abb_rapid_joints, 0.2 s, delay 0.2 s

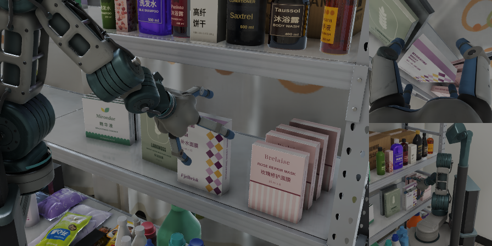R joints 131 -21 5 143 -46 0 41, 68 -518 933, 55 -60 -58, -73 -68 1, 157, tips 0 -88 158, 87 0 158, 0 88 158, -88 0 158. Torso joints 516. Camera -819 -276 1319, 90 -21 -38, -23 -97 0
MoveAbsJ [130.7,-20.9,4.5,142.6,-46.0,-0.4,41.3], vmax, fine, tool0;
g_MoveTo 157.0;
Set_thumb [0.0,-88.3,157.8];
Set_index [87.5,0.0,157.7];
Set_middle [0.0,87.6,157.9];
Set_ring [-87.9,0.0,157.6];
Set_torso [516.3];

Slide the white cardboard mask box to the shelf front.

MoveAbsJ [131.4,-6.8,-9.6,144.8,-51.3,20.7,42.2], vmax, fine, tool0;
g_MoveTo 157.5;
Set_index [88.3,0.0,157.8];
Set_middle [0.0,88.6,157.7];
Set_ring [-87.4,0.0,158.1];
Set_torso [515.4];
